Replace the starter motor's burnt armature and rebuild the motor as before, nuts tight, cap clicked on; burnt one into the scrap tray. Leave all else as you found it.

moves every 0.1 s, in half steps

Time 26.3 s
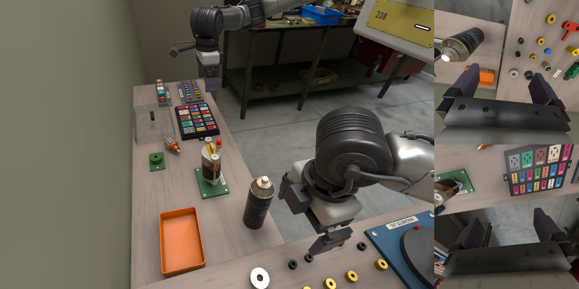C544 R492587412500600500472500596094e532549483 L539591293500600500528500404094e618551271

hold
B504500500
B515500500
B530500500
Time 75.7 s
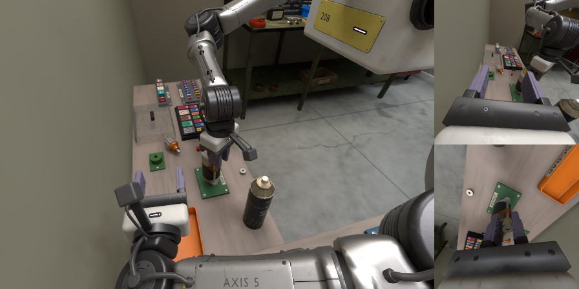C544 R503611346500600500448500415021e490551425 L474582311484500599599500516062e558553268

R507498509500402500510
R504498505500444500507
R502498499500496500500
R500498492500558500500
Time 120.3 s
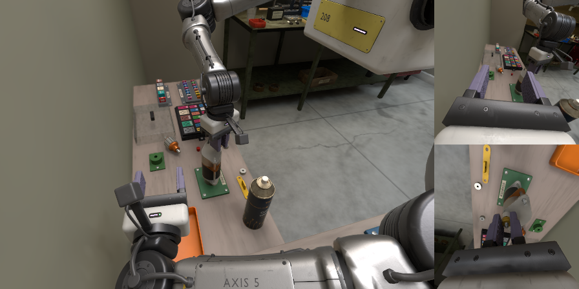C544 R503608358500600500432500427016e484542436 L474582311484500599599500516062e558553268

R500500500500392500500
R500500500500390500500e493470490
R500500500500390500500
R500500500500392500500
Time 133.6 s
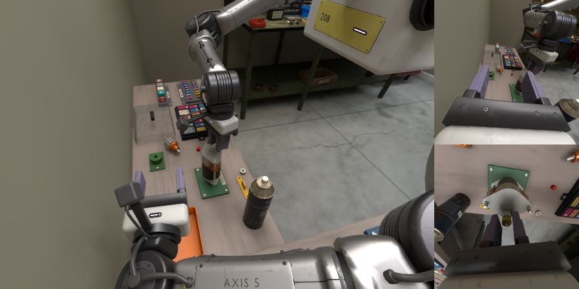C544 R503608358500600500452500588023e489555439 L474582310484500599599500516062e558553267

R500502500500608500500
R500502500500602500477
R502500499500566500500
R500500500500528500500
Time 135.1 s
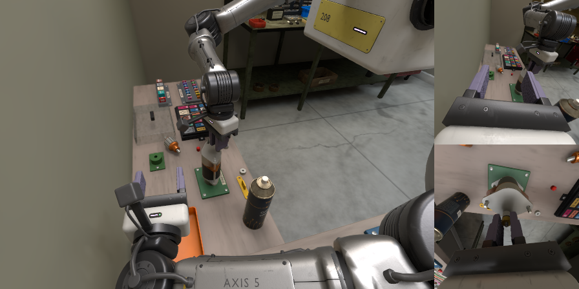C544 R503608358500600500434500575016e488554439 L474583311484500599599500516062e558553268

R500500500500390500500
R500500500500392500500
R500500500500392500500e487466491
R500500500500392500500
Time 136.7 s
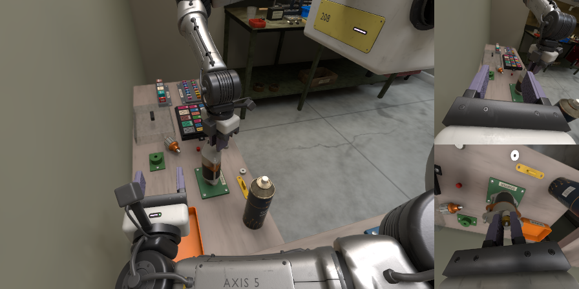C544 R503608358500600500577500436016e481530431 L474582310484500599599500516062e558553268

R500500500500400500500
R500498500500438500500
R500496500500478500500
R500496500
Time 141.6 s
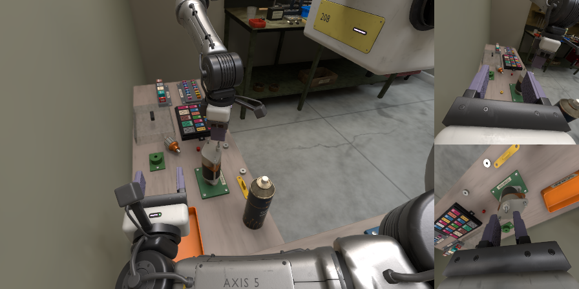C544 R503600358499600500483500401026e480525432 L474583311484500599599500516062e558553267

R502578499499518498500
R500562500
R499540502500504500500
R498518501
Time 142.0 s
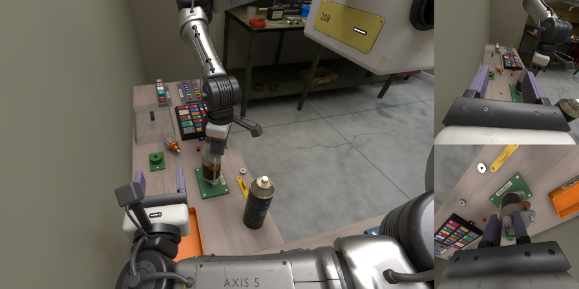C544 R503612359500600500476500403026e482534431 L474582311484500599599500516062e558553267

R500506500
hold
R500500500
R500500500500500500474
hold
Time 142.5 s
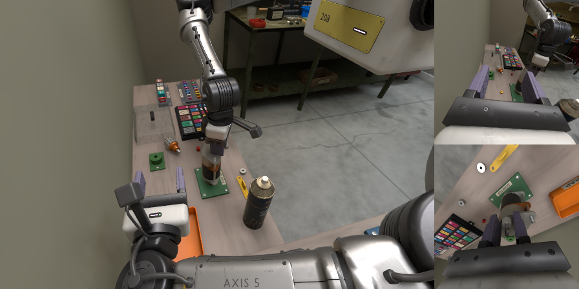C544 R503612358500600500476500403026e482535431 L474582310484500599599500516062e558553267

R500500500
hold
hold
hold
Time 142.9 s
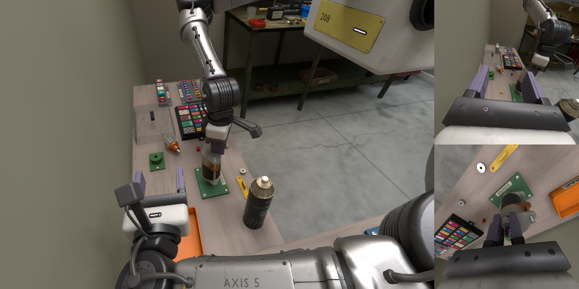C544 R503612358500600500477500403014e482535431 L474582311484500599599500516062e558553267

R500496500
R500478500
R500458500
R500444500500504500500e491462505
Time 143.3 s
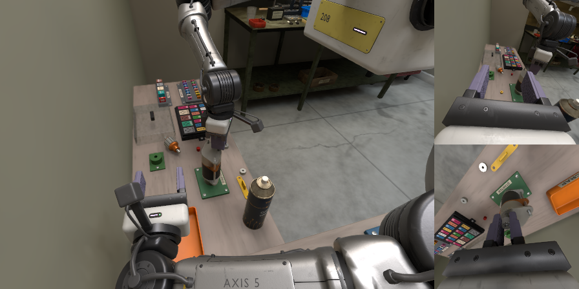C544 R503606358500600500476500403014e482532432 L474582311484500599599500516062e558553267

R503440503500510500500e491456505
R514448515500520500500e492468515
R529466529500530500500
R543506544500534500500
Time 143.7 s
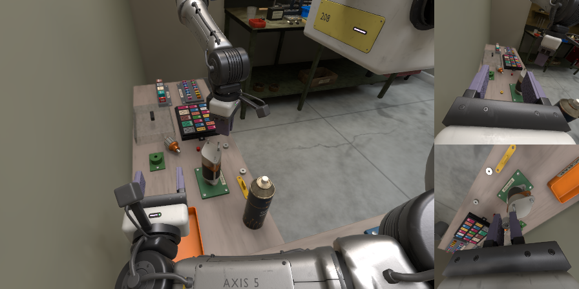C544 R507597363499600499459499409014e480526435 L474582310484500599599500516062e557553268

R552546554502532499500
R554574551501532498500
R546586545499530498500
R533596534500530500500
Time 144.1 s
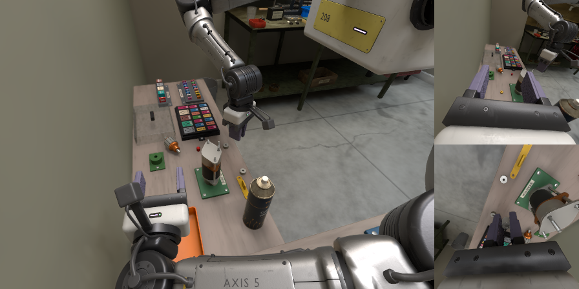C544 R518614374500600500439500421014e481537441 L474582310484500599599500516062e558553268

R523602523500532500500
R513608511500530500500
R504608505500528500500e531568500
R500600500500526500500e530560496
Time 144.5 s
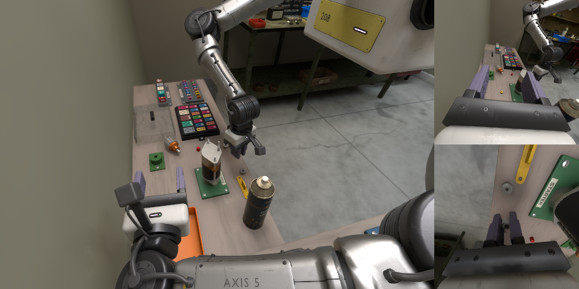C544 R520635376501600501424501435014e488554443 L474582311484500599599500516062e558553268

R499586498499522502500e530554496
R500562500499514502500
R501536502500506500500
R498514501
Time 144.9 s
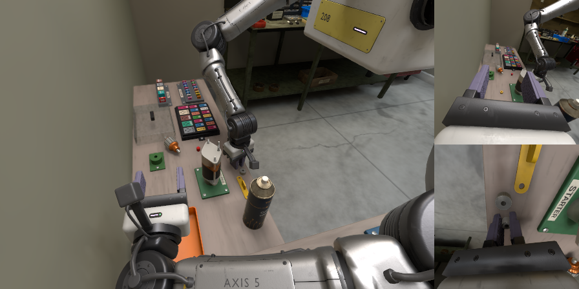C544 R520649376500600500417500444015e493563442 L474582311484500599599500516062e558553268

hold
hold
R500500500
hold
hold
hold
R500500500500500500510
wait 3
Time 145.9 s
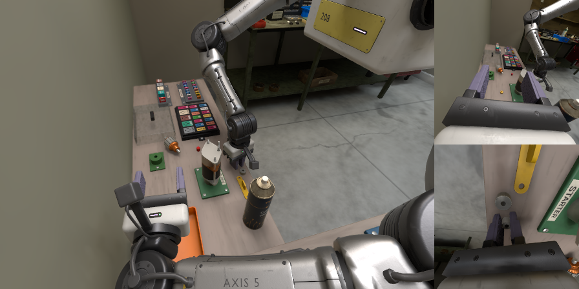C544 R520649376500600500417500444020e493563442 L474582311484500599599500516062e558553268

hold
hold
R500498500
R500484500500502500500
R499462498500504500540
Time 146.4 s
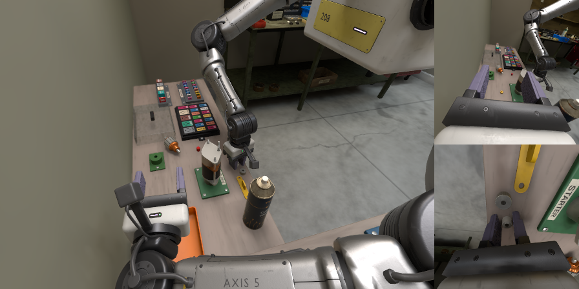C544 R520648376500600500417500445024e492562442 L474582310484500599599500516062e558553268

R499436498500510500540
R498414501500518500540
R498402501500522500540
R500400500500522500540e476454511
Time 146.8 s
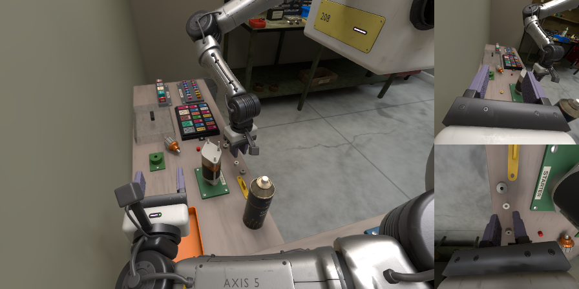C544 R520630376500600500411500455024e488555445 L474582311484500599599500516062e558553268

R499400498500524500540e477452506
R495400497500524500540e479452506
R484404488500524500540
R470412475502526499500
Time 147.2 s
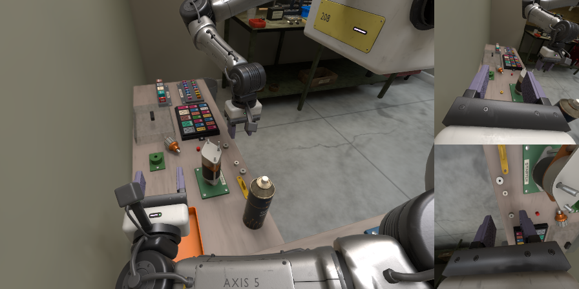C544 R518608375499600500404499472050e483544447 L474583311484500599599500516062e558553268

R453428459501528498500
R439448446499526498500
R434478442500526500500
R434506442500526500500
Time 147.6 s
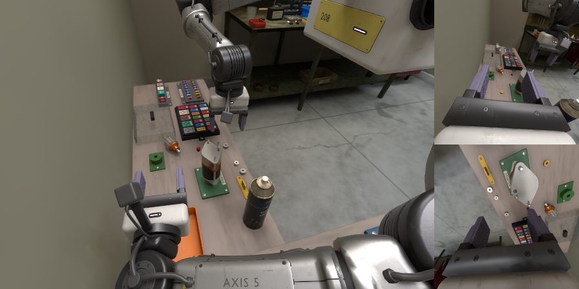C544 R506596364500600500400500492072e482538441 L474582311484500599599500516062e558553268

R448542454500528500500
R465572470499528502500
R482576486499522502500e517540485
R495566497500516500500e512530492
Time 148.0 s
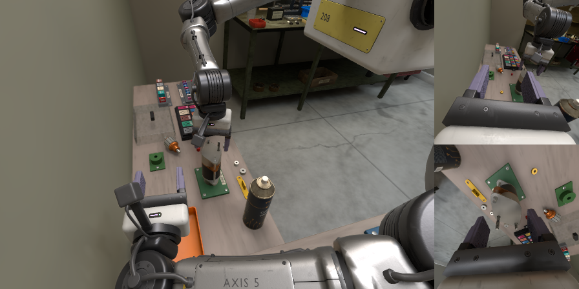C544 R498609357500600500401500512072e485545436 L474583311484500599599500516062e558553268

R500550500
R500538500
R500522500
R500508500
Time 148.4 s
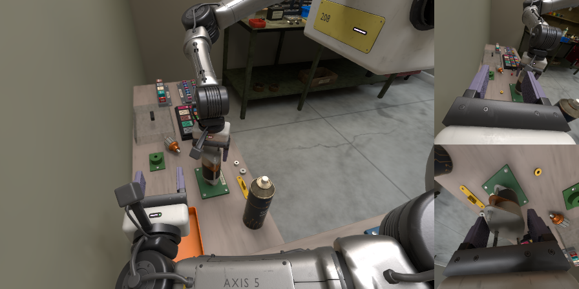C544 R497617357500600500401500515072e487549435 L474582311484500599599500516062e558553267

hold
hold
R501500502500500500460
R501500502500500500460
R500500500500500500460
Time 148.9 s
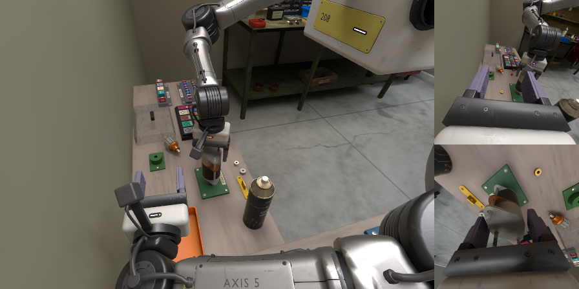C544 R497617357500600500401500515072e487549435 L474582310484500599599500516062e558553267

hold
R500500500500500500460
R500500500500500500490
R500500500500500500490
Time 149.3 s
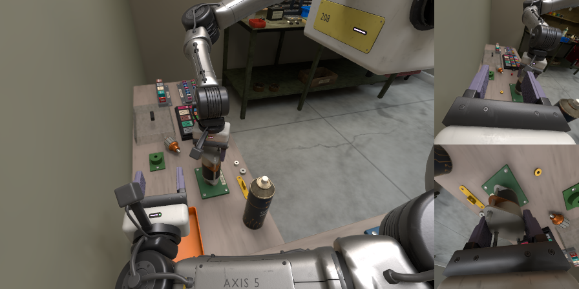C544 R497617357500600500401500515059e487549435 L474582310484500599599500516062e558553267

R500492500500500500490
R500482500
R500472500
R500466500
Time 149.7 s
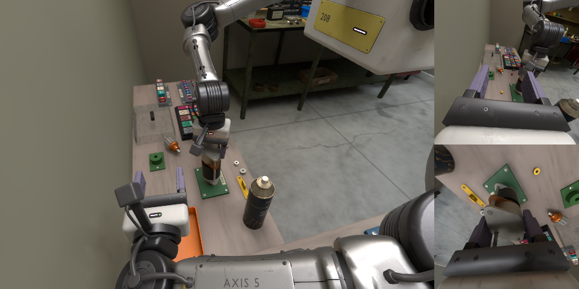C544 R498613357500600500401500515059e486548435 L474582311484500599599500516062e558553267

R500454500
R500440500
R499434498
R499444498
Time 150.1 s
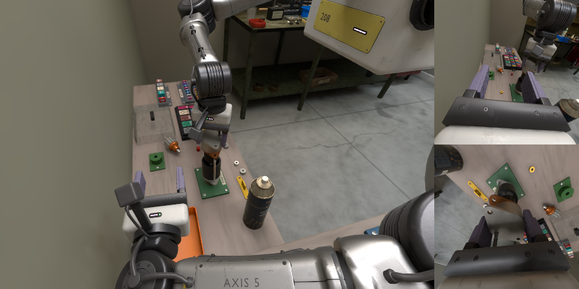C544 R498601357500600500401500515059e484543436 L474582311484500599599500516062e558553267

R500466500
hold
hold
hold
hold
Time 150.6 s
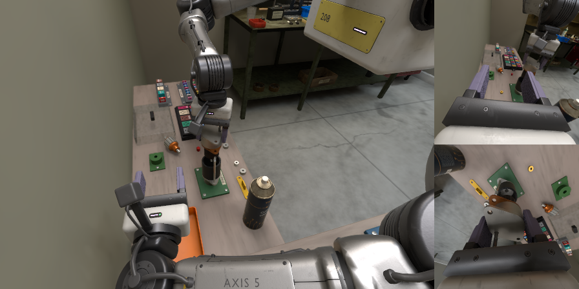C544 R498599357500600500401500515059e483541437 L474583311484500599599500516062e558553267

R499478498 L497504511
R498454499e492470500 L496512522
R490434494e489458497 L492536538
R482430486e491458490 L488558547
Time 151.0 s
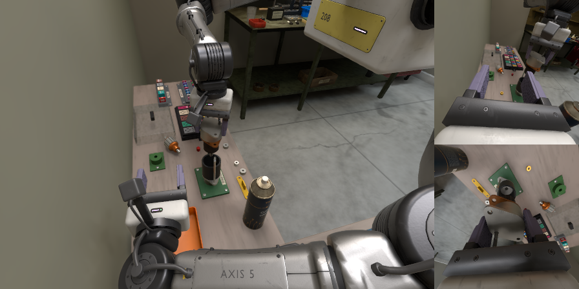C544 R497590356500600500401500515059e482535436 L473586315484500599599500516062e556555270

R464446467 L491558542
R442466448 L494546524
R433482438 L498524507
R428488435
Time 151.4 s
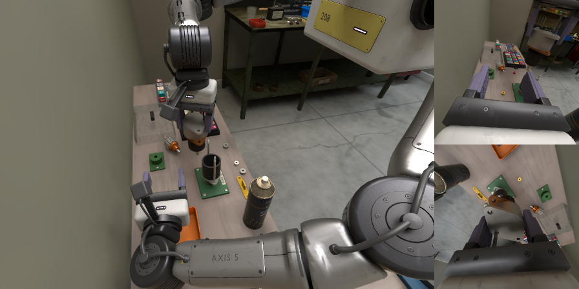C544 R486582347501600501401501515059e482530428 L472596321484500599599500516062e553560276

R428490437 L500500500
R433494440
R448504454
R467510472
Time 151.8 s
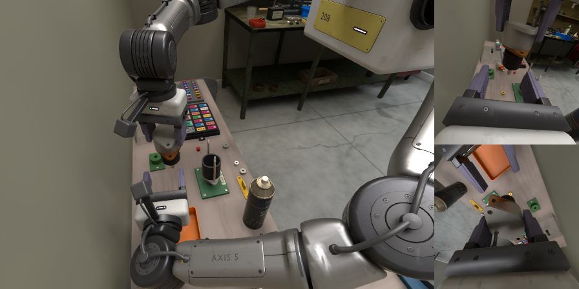C544 R472582334501600500401501515059e487529414 L472596321484500599599500516062e553560276

R484508488
hold
hold
R500498500
L499500502
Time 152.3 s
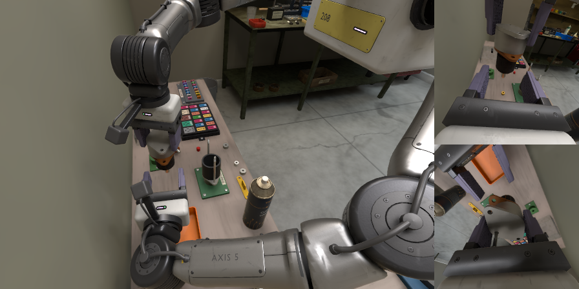C544 R470583333500600500401500515059e488529412 L472596321484500599599500516062e553560276

L495500520
L490500540
L488500553
L489500557501500502494
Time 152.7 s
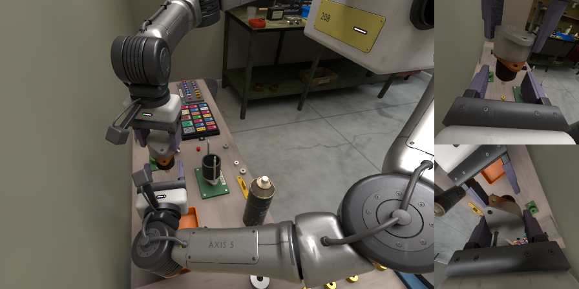C544 R470583333500600500401500515059e488529412 L470596329484500599599500516062e552562278

L493498548
L495500533
L496500516
hold
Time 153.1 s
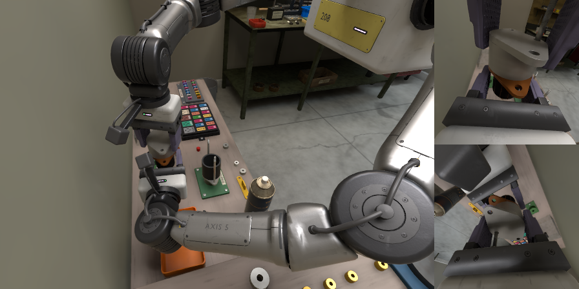C544 R470583333500600500401500515059e488529412 L469596337484500599599500516056e550563281

hold
L499500498500500500460
L499500498500500500460
L498498501500500500460
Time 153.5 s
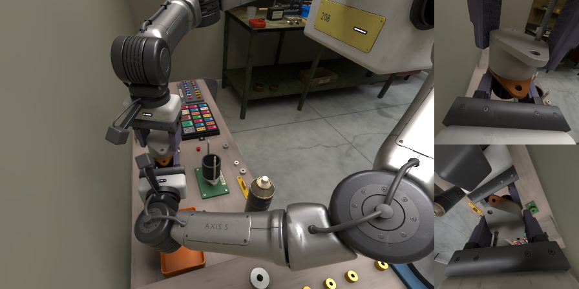C544 R470583333500600500401500515059e488529412 L469596337484500599599500516044e550563281

L498498501500500500490
L500500500500500500490
R499490498 L500500500500500500490
R499482498
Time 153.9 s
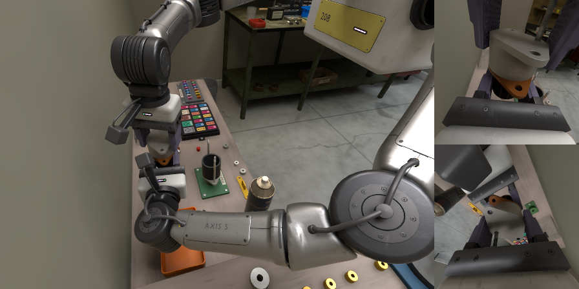C544 R470583333500600500401500515059e488529412 L469596337484500599599500516044e550563281

R499476498
R499472498
R499466498e495474504 L501510498
R499458498
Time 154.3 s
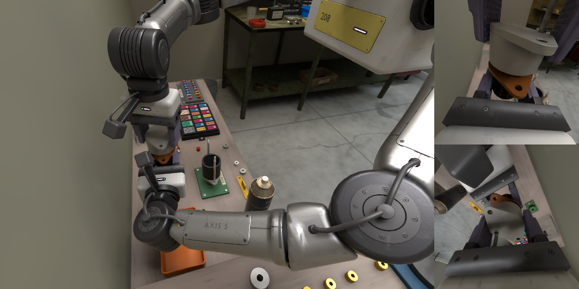C544 R470580333500600500401500515059e487526412 L469595337484499599599501516044e550563280

R500452500
R501446502
R498444501
R498456501
